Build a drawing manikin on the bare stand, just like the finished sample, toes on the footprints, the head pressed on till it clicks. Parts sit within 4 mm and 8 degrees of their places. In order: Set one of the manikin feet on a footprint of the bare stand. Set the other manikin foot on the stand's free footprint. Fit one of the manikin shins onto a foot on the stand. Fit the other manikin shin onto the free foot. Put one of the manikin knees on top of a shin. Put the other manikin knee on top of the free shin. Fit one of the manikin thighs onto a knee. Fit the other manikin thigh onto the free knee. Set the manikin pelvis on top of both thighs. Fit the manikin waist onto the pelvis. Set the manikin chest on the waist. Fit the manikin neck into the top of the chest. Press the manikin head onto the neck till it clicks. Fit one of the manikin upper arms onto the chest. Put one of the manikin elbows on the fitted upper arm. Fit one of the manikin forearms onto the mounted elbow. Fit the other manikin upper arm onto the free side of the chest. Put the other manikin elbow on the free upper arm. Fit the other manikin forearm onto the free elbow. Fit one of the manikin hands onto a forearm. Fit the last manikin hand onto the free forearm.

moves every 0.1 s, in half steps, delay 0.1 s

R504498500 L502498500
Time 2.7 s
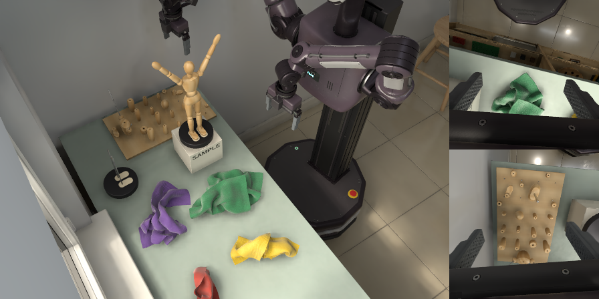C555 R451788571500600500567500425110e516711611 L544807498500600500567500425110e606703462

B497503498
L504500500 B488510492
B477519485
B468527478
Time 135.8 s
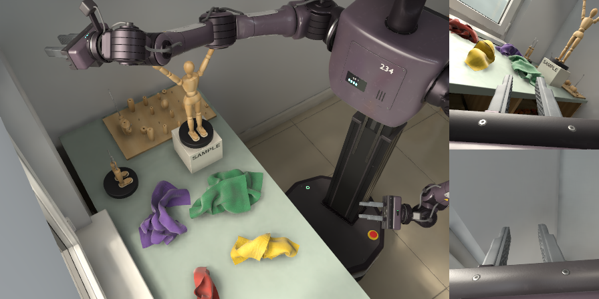C555 R398675451413532538542508591036e489702496 L604843433401488506510457590030e687771428

B486449500
B485445500
B484441500
B485440500
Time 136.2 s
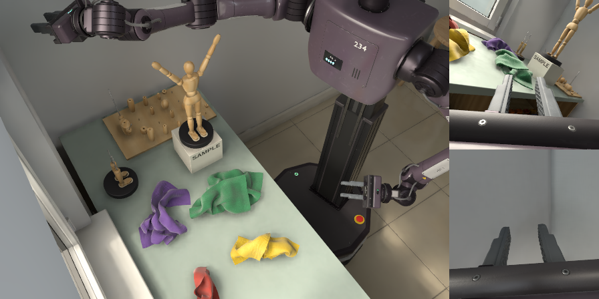C555 R386675469413532537542507591036e479702512 L593843451401488506510457590030e678771443

B484440500
B484442500
B485445500
B487449500
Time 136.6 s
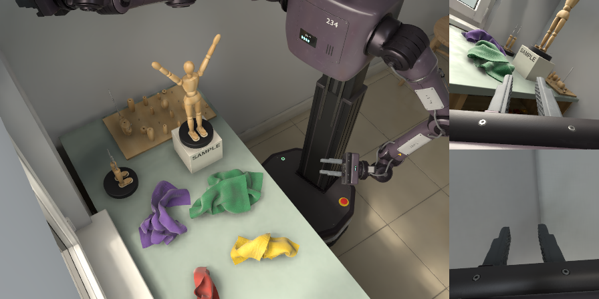C555 R371676493413532537542508591036e465702535 L578843475401489506510457590030e663771467

B488455500
B490462500
B492469500
B494478500
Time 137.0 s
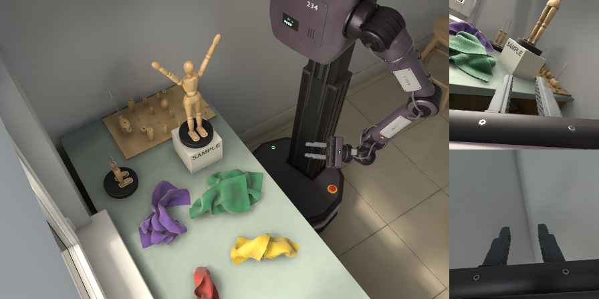C555 R360676510413532537542508591036e454702553 L567843492401489506510457590030e652771485

B497487500
hold
hold
hold
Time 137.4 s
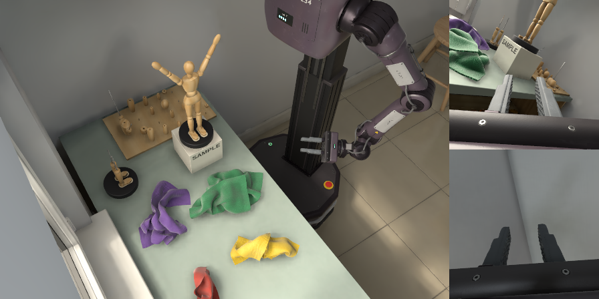C555 R358676514413532537542508591036e450702558 L565843496401488506510457590030e648771491

hold
hold
hold
hold
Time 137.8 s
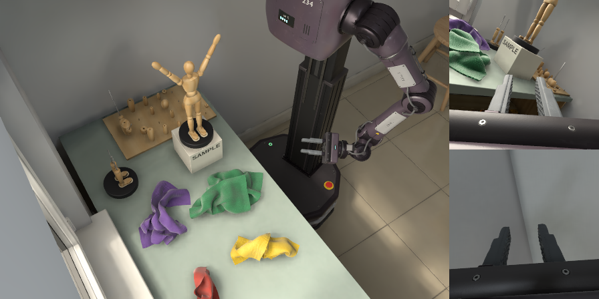C555 R358675514413532537542508591036e450702559 L565843495401488506510457590030e648771490

hold
hold
R512516488497502506500
R520540477492502509500
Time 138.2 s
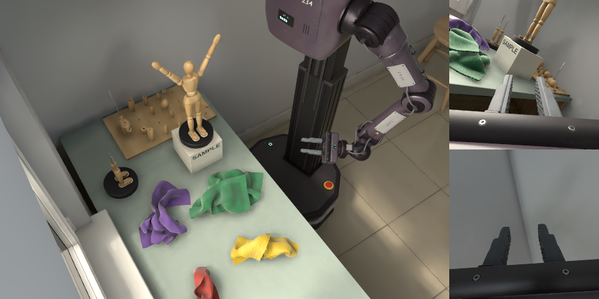C555 R358676513413531537542508590036e450702559 L565843496401488506510457590030e648771490

R519568475491502506500
R518590477490500500500
R517602483491500496500
R518604491493500495500
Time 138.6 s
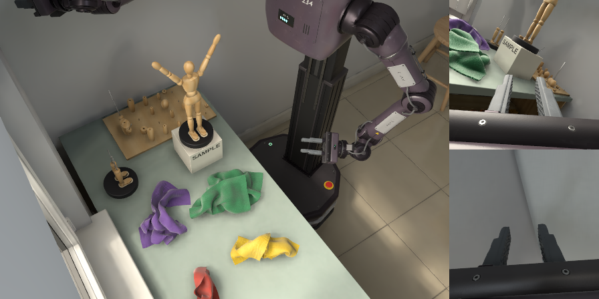C555 R362693507412531536542516589036e449710561 L565843495401488506510457590030e648771490

R521604498494502491500
R524602504494502491500
R527604509494502489500
R526604513494504489500
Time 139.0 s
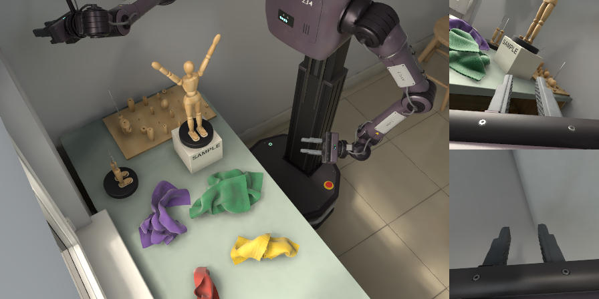C555 R367720507415540535544518588036e448724567 L565843495401488506510457590030e648771490

R527602517494504489500
R529600519496506489500
R530600524496506489500e509540516
R532600526494506487500e509540516
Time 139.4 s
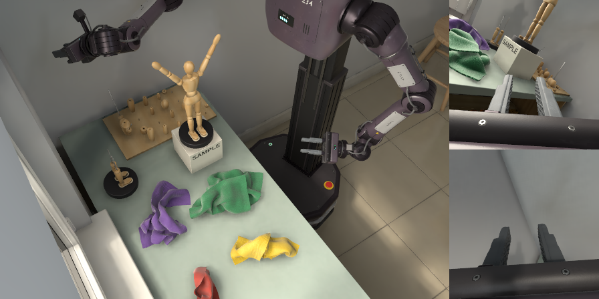C555 R372740510419547536548517586036e449732571 L565843496401488506510457590030e648771490

R531600530496508487500
R530596534496508489500
R530596536496510489500
R530596536496510487500
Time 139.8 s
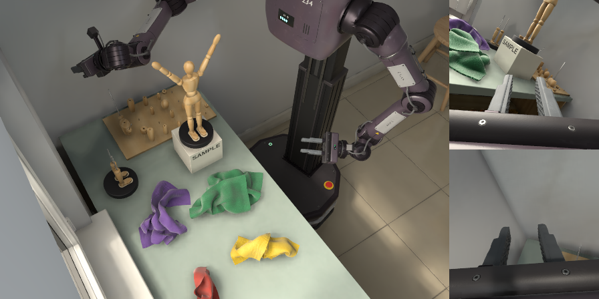C555 R380765518427556539555515582036e452743577 L565843496401488506510457590030e648771490

R530596538496510487500
R529596540498510489500
R527594543498512489500
R524594545498512489500e523538506
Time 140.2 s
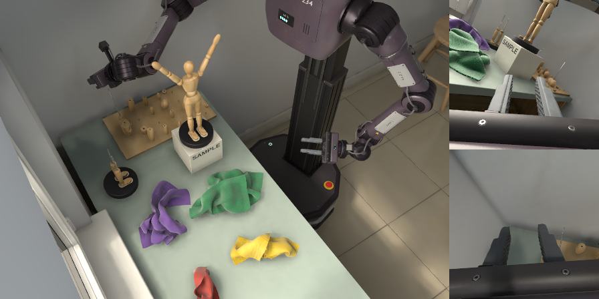C555 R386787527436563543563512577036e457753582 L565843496401488506510457590030e648771490

R524594545498512489500
R524594547498512489500
R523590551497514491500
R521588551497514491500
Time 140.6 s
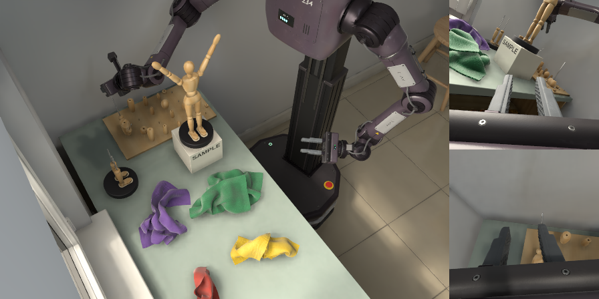C555 R390806536444568547570508571036e462759584 L565843495401488506510457590030e648771490

R519584550499514492500
R520580548499514492500
R518572548499512494500
R516566548499512494500
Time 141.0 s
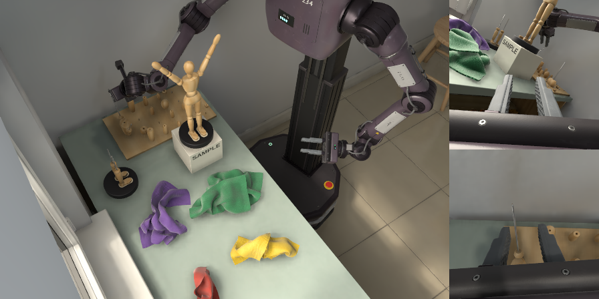C555 R394824547454572552578504563036e469767585 L565843496401488506510457590030e648771490

R515566550499512494500e531526487
R516566548499510494500
R513554539501510496500
R509538528500508498500
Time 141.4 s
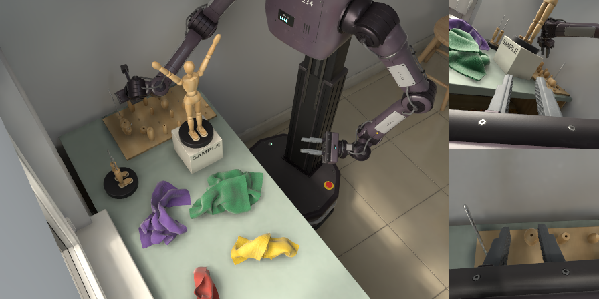C555 R397840557462574556583500556036e476773583 L565843496401488506510457590030e648771490

R507520516
hold
hold
hold
